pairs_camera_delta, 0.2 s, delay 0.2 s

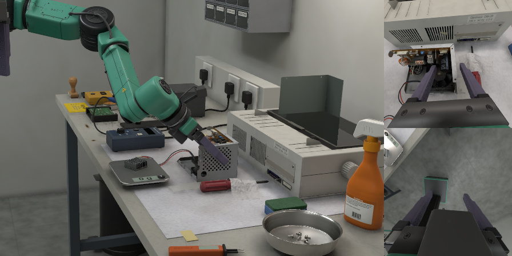R -377 -101 1082, -3 96 29, -41 25 -88, 80. L 60 66 1431, 63 61 47, 39 27 -88, 60. Camera 1327, 3 -96 -28

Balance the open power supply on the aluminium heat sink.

R: position x=+0 y=+0 z=+0 | L: position x=+1 y=+3 z=+1 rotation rx=+0.0 ry=+0.3 rz=+0.1 grip=-40
